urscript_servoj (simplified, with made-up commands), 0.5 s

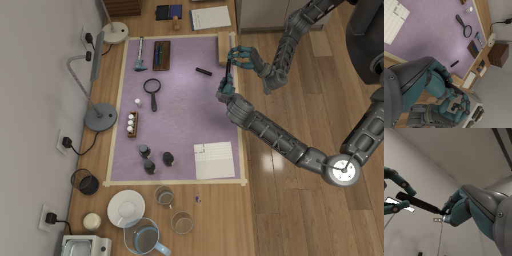R joints 27 14 -68 99 -95 -85 101, 531 -23 254, 98 -19 0, -4 -21 98, 8, tips 16 34 124, 25 55 126, 6 59 124, -10 43 56. L joints 57 51 -57 98 111 -58 100, 552 82 253, -15 -99 -2, -40 4 92, 12, tips 16 -31 124, 24 -59 125, 7 -57 125, -10 -41 62. Torso joints 375. Base. Camera 624 813 1243, 6 -47 -88, -100 0 -7
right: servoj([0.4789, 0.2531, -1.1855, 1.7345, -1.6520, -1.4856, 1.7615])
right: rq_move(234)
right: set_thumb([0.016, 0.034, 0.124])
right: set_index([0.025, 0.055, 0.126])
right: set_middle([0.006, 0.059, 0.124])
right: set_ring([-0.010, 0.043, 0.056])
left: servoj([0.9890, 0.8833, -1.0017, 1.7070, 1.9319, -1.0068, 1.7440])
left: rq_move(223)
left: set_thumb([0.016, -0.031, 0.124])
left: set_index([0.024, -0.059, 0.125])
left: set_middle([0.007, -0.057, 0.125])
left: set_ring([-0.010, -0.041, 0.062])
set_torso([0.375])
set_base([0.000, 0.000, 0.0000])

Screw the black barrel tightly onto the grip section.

right: servoj([0.4777, 0.2545, -1.1856, 1.7350, -1.6527, -1.4867, 1.7631])
right: rq_move(255)
right: set_thumb([0.020, 0.048, 0.120])
right: set_index([0.022, 0.045, 0.123])
right: set_middle([0.006, 0.055, 0.123])
left: servoj([0.5202, 0.8299, -0.6644, 1.8199, 2.0151, -0.5129, 0.6513])
left: rq_move(255)
left: set_thumb([0.015, -0.035, 0.123])
left: set_index([0.023, -0.059, 0.124])
left: set_middle([0.007, -0.055, 0.124])
left: set_ring([-0.010, -0.041, 0.061])
set_base([0.000, 0.000, -0.0001])
